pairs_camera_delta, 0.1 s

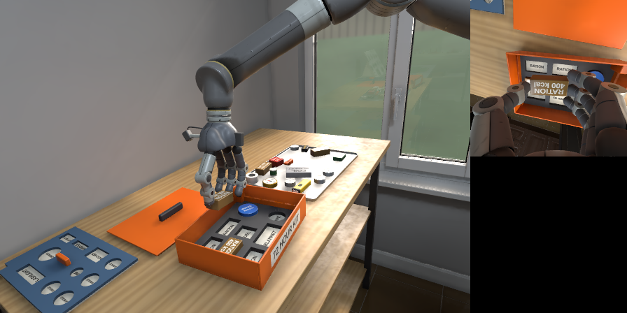R -39 88 761, 0 98 19, 48 -17 86, 72, tips 0 -48 176, 30 43 177, 0 47 178, -30 43 178. Base. Camera 484, -9 -93 -35

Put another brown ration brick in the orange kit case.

position x=-23 y=+17 z=-31 rotation rx=-1.0 ry=+0.4 rz=+0.6 grip=-15 thumb thumb_x=+0 thumb_y=+2 thumb_z=+0 index index_x=+0 index_y=+0 index_z=+0 middle middle_x=+0 middle_y=-5 middle_z=+0 ring ring_x=+0 ring_y=+0 ring_z=+0
